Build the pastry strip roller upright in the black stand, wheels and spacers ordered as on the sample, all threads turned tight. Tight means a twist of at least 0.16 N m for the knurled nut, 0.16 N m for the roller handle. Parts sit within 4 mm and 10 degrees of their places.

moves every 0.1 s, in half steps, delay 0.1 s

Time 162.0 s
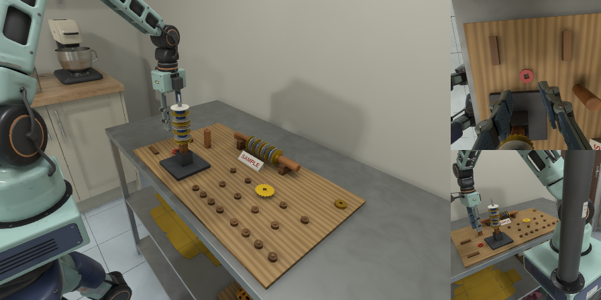C530 R455599459499600499570501572041e410480405

R500564500501522498500
R500538500500512500500
R500516500
hold
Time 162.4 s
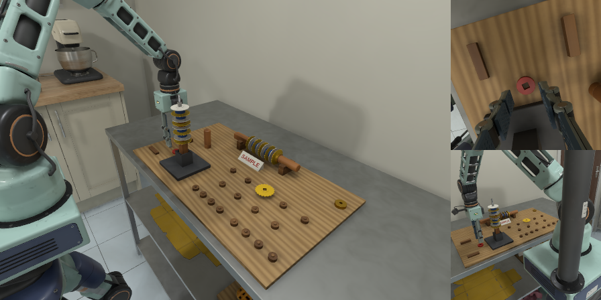C530 R455611459499600499579501561041e410484410

hold
hold
R500492500500500500540
R500480500500500500540
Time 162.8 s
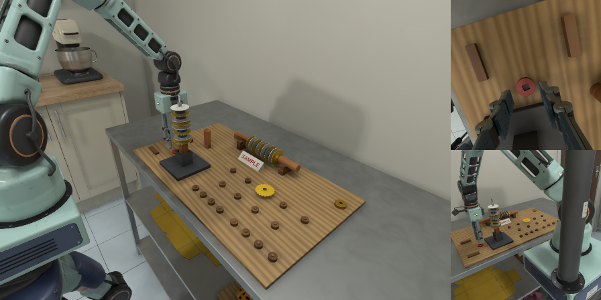C530 R455611459499600499579501561043e410484410

R500462500500500500540
R500448500500500500538
R500440500
R500444500
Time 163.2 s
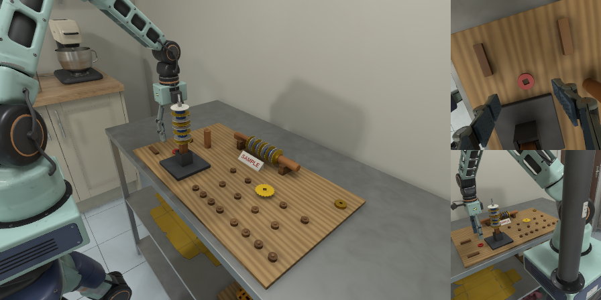C530 R455601459500600499579501561091e408480405

R500458500
R500474500
hold
hold
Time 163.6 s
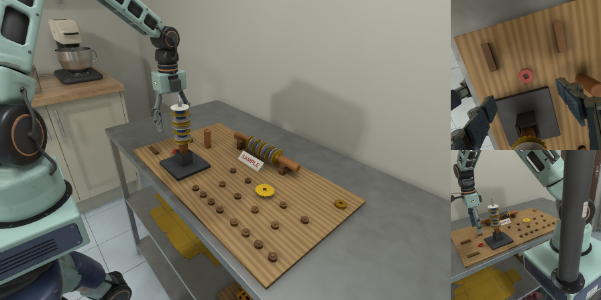C530 R455594459499600499579501561090e408477402

R500500500
hold
R500502500500500500460
R500510500500500500460
R500520500500500500460
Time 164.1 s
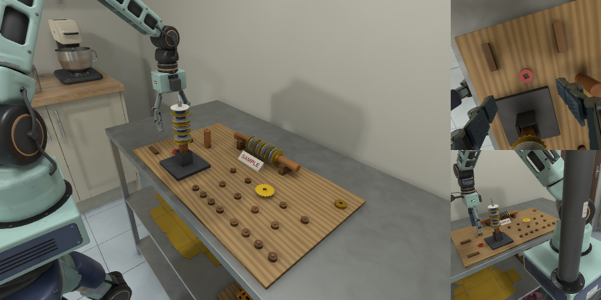C530 R455594459499600499579501561089e408477402

R500536500500500500462
R500552500
R500558500
R500556500
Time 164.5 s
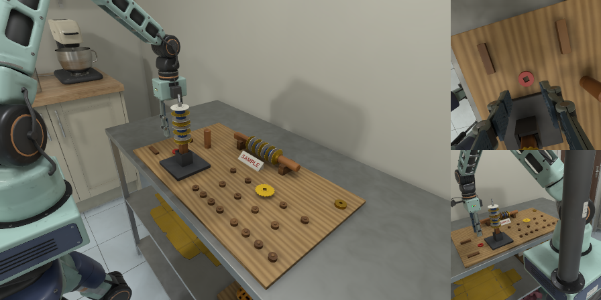C530 R455604459499600499579501561041e409481407

R500542500
R500526500503500499500
R500512500
hold
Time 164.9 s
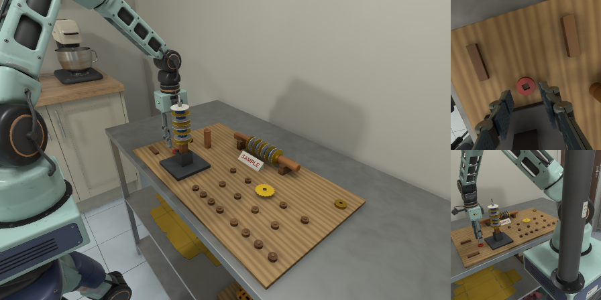C530 R455611459500600499579501561041e410484410

hold
R500506500
R500514500
R500526500
